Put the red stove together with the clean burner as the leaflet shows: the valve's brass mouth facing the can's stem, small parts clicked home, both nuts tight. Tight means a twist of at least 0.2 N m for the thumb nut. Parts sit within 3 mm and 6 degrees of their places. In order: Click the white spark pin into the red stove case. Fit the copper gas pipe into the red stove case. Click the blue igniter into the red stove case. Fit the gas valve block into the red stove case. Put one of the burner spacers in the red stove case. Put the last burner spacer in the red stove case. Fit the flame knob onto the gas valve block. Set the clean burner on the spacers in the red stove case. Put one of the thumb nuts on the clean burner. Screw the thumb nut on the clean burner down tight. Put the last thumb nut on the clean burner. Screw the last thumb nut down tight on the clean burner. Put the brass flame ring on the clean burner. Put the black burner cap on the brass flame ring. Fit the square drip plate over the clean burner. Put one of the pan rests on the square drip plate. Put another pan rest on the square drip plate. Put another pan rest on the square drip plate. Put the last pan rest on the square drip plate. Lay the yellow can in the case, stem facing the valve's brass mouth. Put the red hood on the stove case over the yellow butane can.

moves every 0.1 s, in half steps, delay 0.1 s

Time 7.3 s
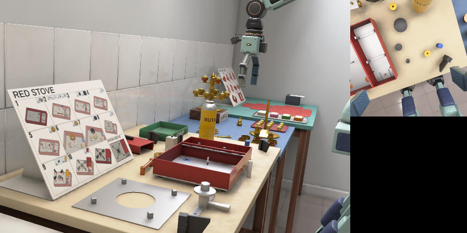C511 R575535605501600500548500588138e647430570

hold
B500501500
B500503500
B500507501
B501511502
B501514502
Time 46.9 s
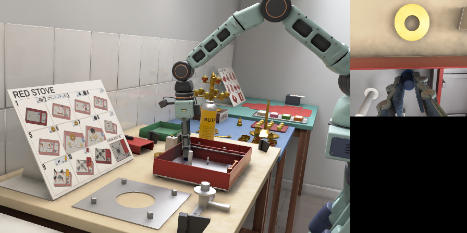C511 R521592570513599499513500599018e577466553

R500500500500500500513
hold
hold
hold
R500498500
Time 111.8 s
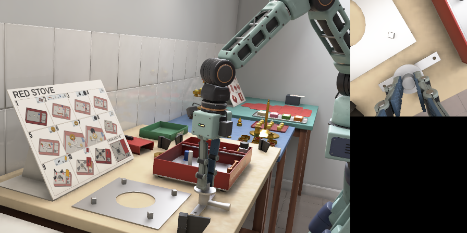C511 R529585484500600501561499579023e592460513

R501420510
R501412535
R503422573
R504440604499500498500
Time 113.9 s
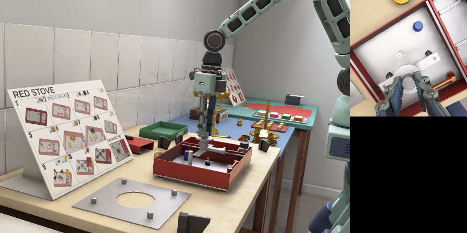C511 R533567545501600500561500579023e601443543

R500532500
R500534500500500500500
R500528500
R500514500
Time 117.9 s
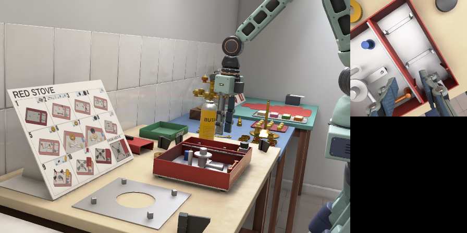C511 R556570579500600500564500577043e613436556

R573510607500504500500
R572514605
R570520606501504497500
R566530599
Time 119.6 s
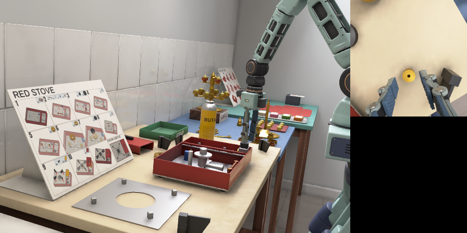C511 R585588621500600500568500573043e610445582

R499530503
R498526501
R499520498
R502514499
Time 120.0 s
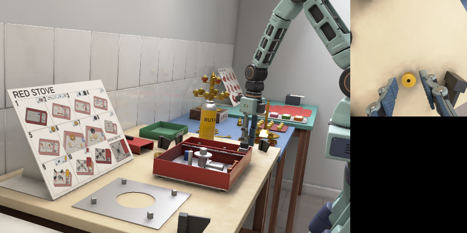C511 R585594622500600500568500573043e608448585

R500508500
hold
R500500500
hold
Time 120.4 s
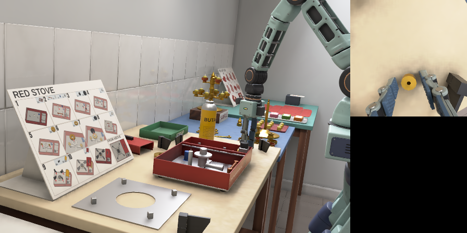C511 R585596622500600500568500573043e607449586

R500500500501500502471
hold
R500500500500500500500
hold
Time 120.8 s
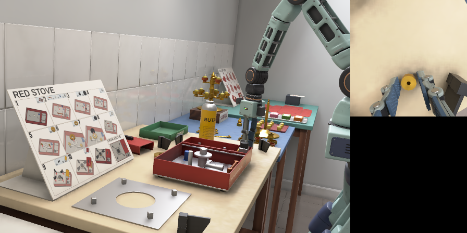C511 R585596622500600500569500573026e608448586

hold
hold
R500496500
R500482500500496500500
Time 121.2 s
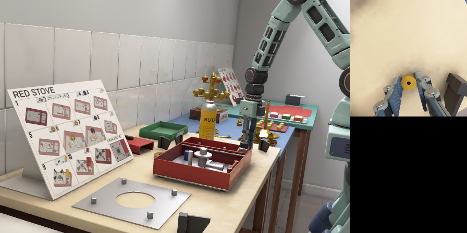C511 R585596622500600500569500573026e608448586

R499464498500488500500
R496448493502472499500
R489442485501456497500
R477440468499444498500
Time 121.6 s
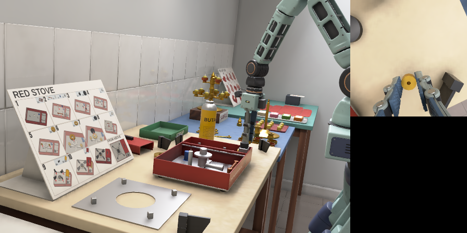C511 R584585620500600501552500585027e613442580

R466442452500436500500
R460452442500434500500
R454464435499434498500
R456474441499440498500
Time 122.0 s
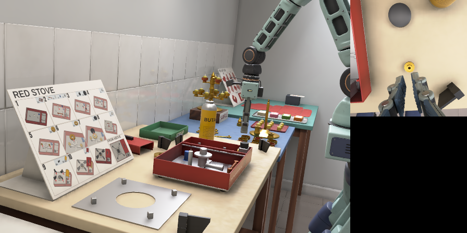C511 R576575608500600501506499600014e619437571

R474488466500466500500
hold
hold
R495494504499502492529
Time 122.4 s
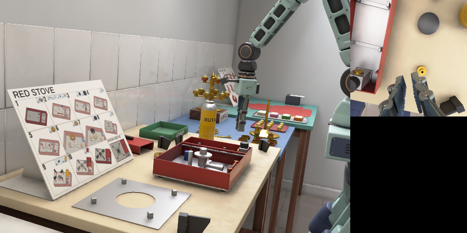C511 R572573604500600501490499600014e619436570

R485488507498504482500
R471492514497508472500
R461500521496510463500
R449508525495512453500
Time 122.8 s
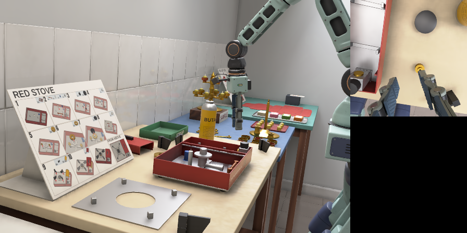C511 R568571606516599499494502600043e612440571

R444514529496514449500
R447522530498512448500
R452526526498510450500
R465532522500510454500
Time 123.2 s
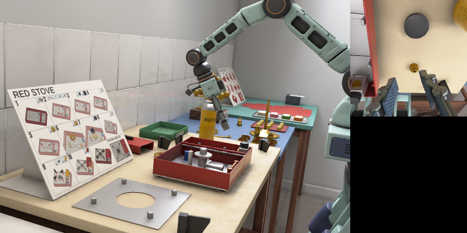C511 R557574612551586493505505600043e587462578

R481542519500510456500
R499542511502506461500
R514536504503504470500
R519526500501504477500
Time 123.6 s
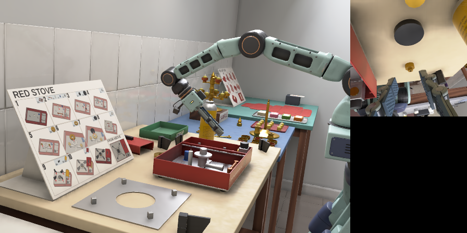C511 R553582616574566489512502599043e571495584

R516518499501504483500
R510512499501502489500
hold
hold
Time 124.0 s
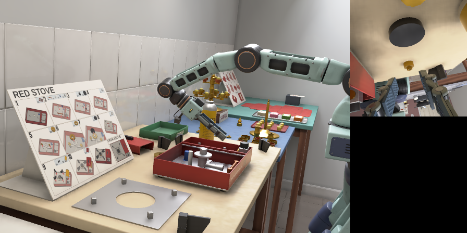C511 R556585615581557488515500599043e569508585

R513508502
R526518502
R533522498502500499500
R532524496
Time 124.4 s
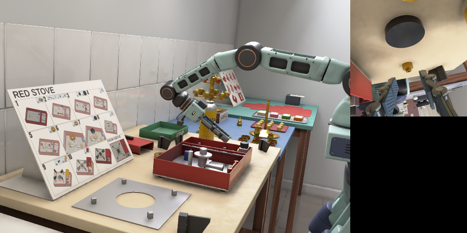C511 R560588616581557488515500599043e569506585

R532524496
R532524496
R530522496
R528520495
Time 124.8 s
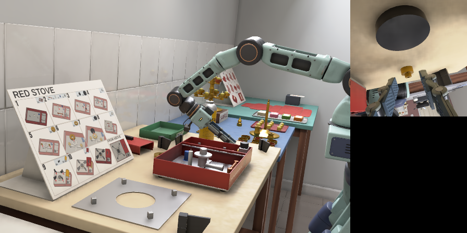C511 R568594614581557488514499599043e570501584

R526518496
R522516497
R518514498
R515510499
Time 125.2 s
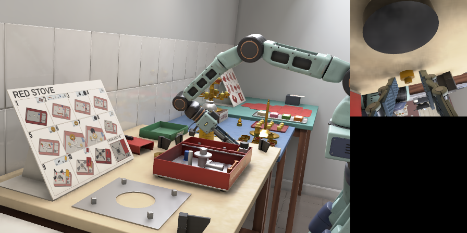C511 R573597614581557488514499599043e570499584

R508506499
R502502499
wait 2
R502502499500500500490
R502502499500500500490
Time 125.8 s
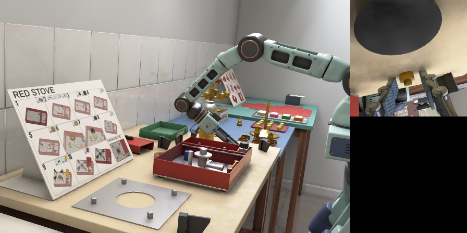C511 R574598613581557488515500599043e571498584

R500502500501500502474
hold
hold
hold
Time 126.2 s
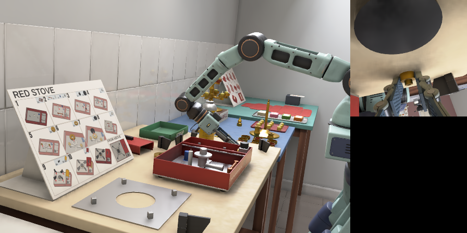C511 R574598613581558488515500599024e571498584

R500496500501498502500
R500482500500498506500
R501474502497498518500
R501478504497498535500
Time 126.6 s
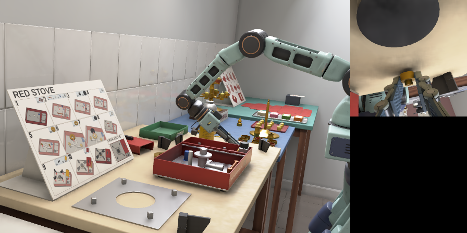C511 R574595614577563489513501599024e573491584

R502484508496496552500
R506488511497494562500
R509490516499492568500
R512494517499490568500
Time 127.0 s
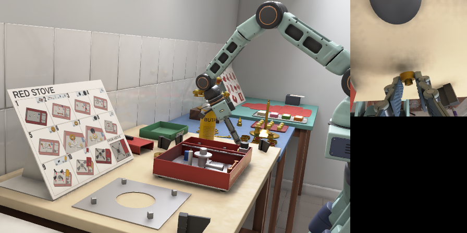C511 R575593615549586490508507599024e584470585

R512498517499490568500
R510500518499490568500
R510500518501492563500e615454543
R509500516503492554500e603476546
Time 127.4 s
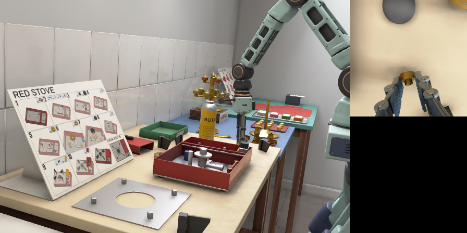C511 R578593619502600492496508600024e609450590

R508502512502494546500e605494556
R508506512502494539500
R506508511504494537500
R502508506501496529500
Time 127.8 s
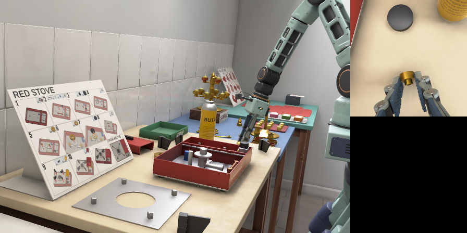C511 R580594621467594495489502599024e638449605

R499504504501498523500
hold
hold
hold
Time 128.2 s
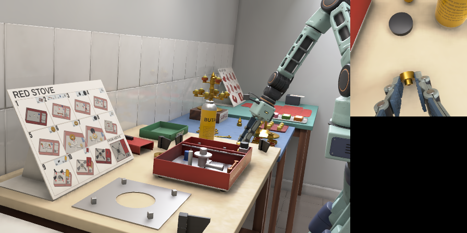C511 R580594621458591495488500599024e649454612

hold
hold
R500504500501500502500
R498506501
R500508500
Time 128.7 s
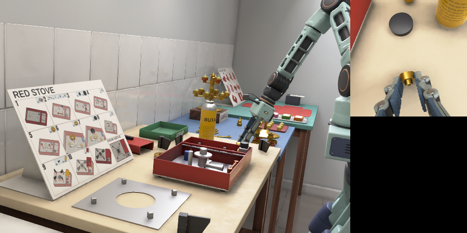C511 R580595621458590495488500599024e650455613

R500508500
R500508500
R498508501
R498510501
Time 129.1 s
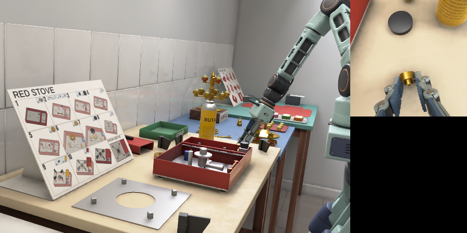C511 R580597622457590495488500599024e650456614

R500510500
R500500500
hold
hold
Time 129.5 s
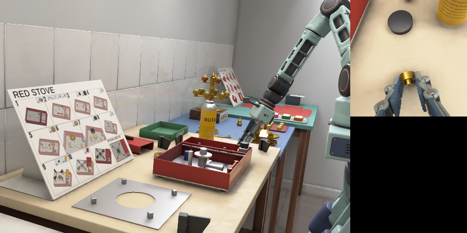C511 R580597622457590495488500599024e650457615

hold
hold
hold
R500500500500500500520
hold
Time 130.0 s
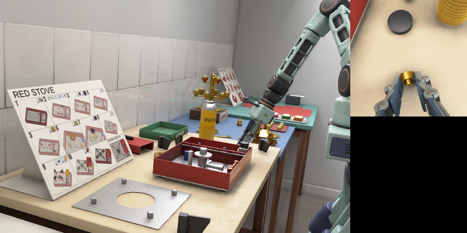C511 R580597621457590495488500599024e650456614

hold
hold
hold
hold
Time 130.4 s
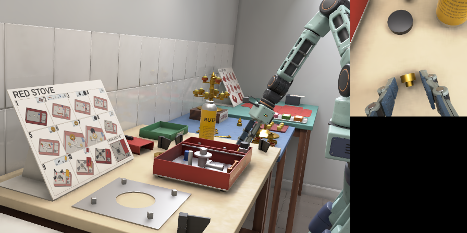C511 R580597621458590495488500599044e650456614

hold
R502486499
R502468499
R501460497501500489500
R499462498501498477500
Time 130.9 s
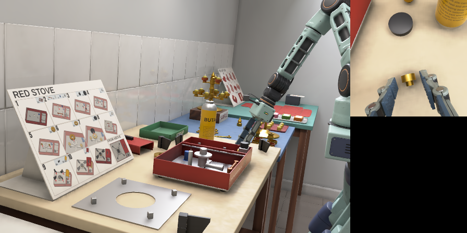C511 R580593622458591495488500599044e647451608

R495470497502498468500
R496480499503500465500e396470420
R496486499505500465500e412486436
R496488499506500460500e416498447
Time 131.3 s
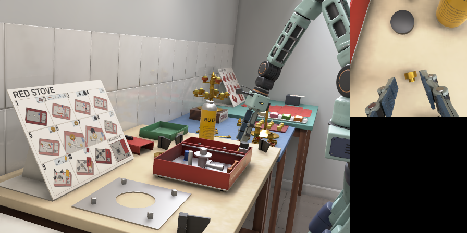C511 R580587621476597496487501599044e630444595

R491488499507500449500e402512452
R487492498507500439500e389532456
R483494499511500436500
R483496499511500436500
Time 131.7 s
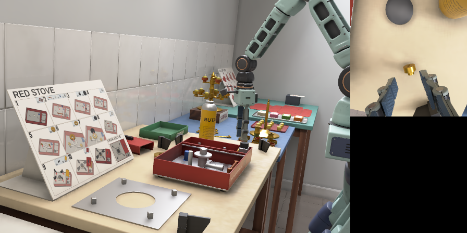C511 R578585621512599500488502599044e610446585

R482498497510500440500
R485504499509500449500
R491506499507500456500
R493508498505500465500
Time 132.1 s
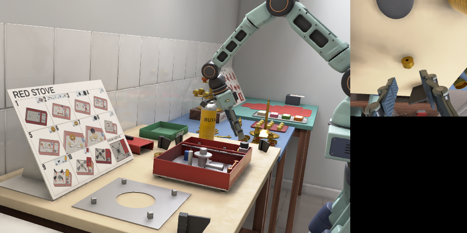C511 R574584621556583506488501599044e585466581

R497508499504500473500
R500506500503500482500
R502504499501500491500
hold
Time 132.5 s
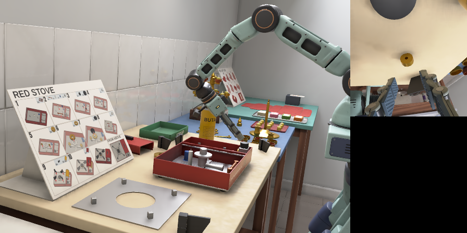C511 R573585621570572507489501599044e579475581

R500500500
hold
R499504503
R500516506501498497500
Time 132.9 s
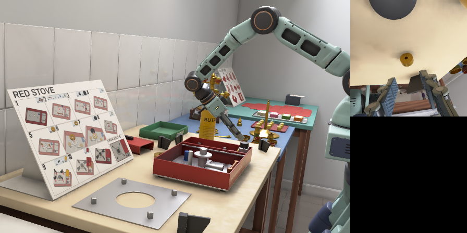C511 R573586621570571508489500599044e578475581

R501530508503498495500
R501534504
R501532502
R501528502
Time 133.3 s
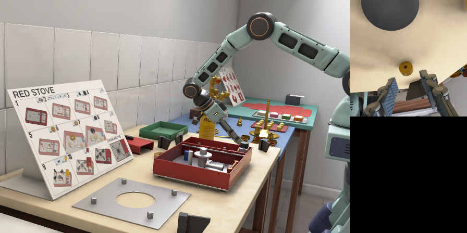C511 R573592622571570509488500599044e576481582

R500526500
R500522500
R500516500
R500508500
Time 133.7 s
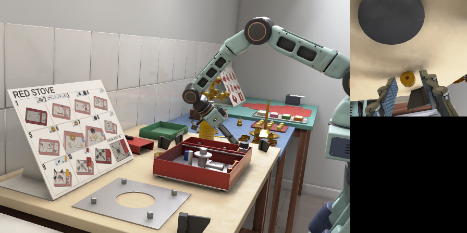C511 R574597622571570509488500599044e575484582

R500502500
hold
hold
R500500500500500500470
hold
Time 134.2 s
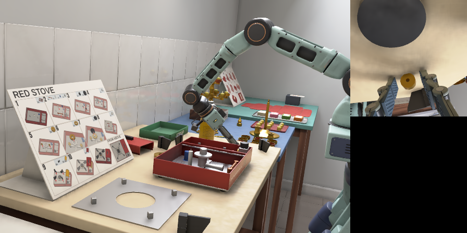C511 R574597622571570509488500599041e574485582

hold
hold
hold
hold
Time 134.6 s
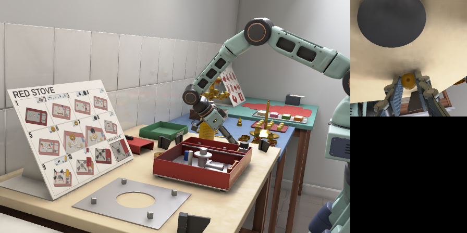C511 R574597622571570509488500599024e574485582

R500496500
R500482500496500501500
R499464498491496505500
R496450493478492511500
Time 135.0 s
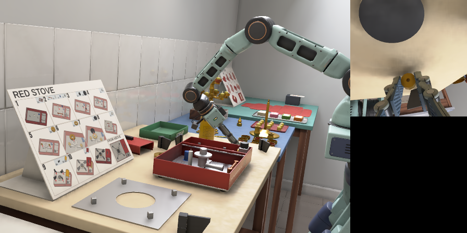C511 R573593622570571508486503599025e576481583

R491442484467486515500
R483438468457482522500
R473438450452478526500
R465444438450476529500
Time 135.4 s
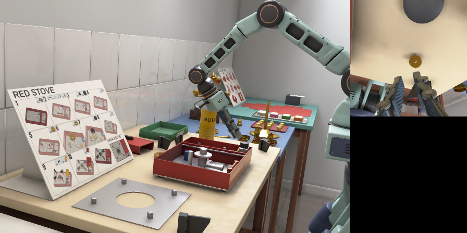C511 R570580615557582494471528592014e588466586

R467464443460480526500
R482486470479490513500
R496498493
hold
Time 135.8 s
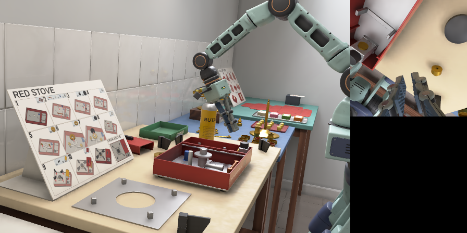C511 R565576608548586484458539582014e593461588

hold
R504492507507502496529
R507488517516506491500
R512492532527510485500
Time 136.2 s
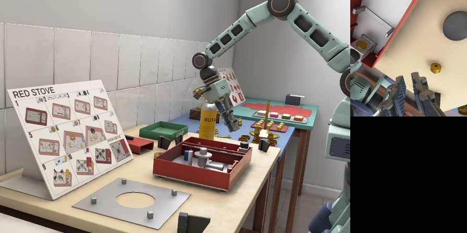C511 R566574609551585487462536585023e592461586

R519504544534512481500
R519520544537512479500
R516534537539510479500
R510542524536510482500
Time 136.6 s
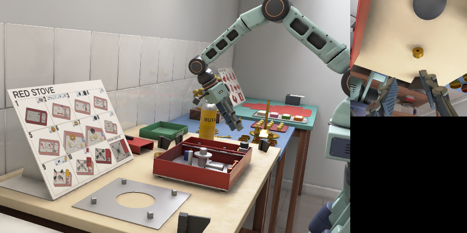C511 R570578618563577504474516595043e585467582

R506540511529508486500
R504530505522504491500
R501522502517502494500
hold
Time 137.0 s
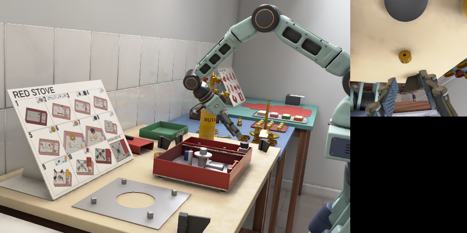C511 R571584620569571514479502598043e579474579

hold
R500500500500500500500
hold
R500504500
